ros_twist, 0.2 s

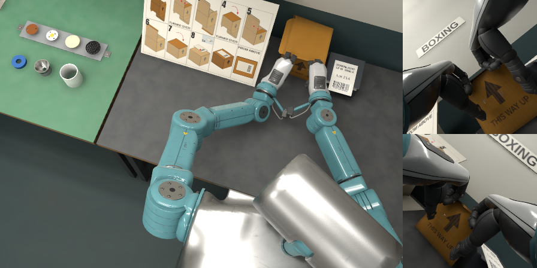R 658 3 921, 68 16 -72, 70 16 69, 33, tips 15 -17 121, 19 30 88, 6 32 85. L 667 71 930, 86 -18 -47, -46 10 -88, 20, tips 11 7 124, 19 -31 93, 9 -25 89. Base. Camera -48 136 2102, 30 10 -95, 32 -95 0

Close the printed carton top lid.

right_twist: {linear: {x: 0.000, y: 0.000, z: 0.000}, angular: {x: 0.00, y: 0.00, z: 0.00}}
right_gripper: {position: 0.036}
right_thumb: {thumb_x: 0.000, thumb_y: 0.000, thumb_z: 0.000}
right_index: {index_x: 0.000, index_y: 0.000, index_z: 0.000}
right_middle: {middle_x: 0.003, middle_y: 0.010, middle_z: -0.004}
left_twist: {linear: {x: 0.000, y: 0.000, z: 0.000}, angular: {x: 0.00, y: 0.00, z: 0.00}}
left_gripper: {position: 0.021}
left_thumb: {thumb_x: 0.000, thumb_y: 0.000, thumb_z: 0.000}
left_index: {index_x: 0.000, index_y: 0.000, index_z: 0.000}
left_middle: {middle_x: 0.000, middle_y: 0.000, middle_z: 0.000}
cmd_vel: {linear: {x: 0.000, y: 0.000}, angular: {z: 0.00}}
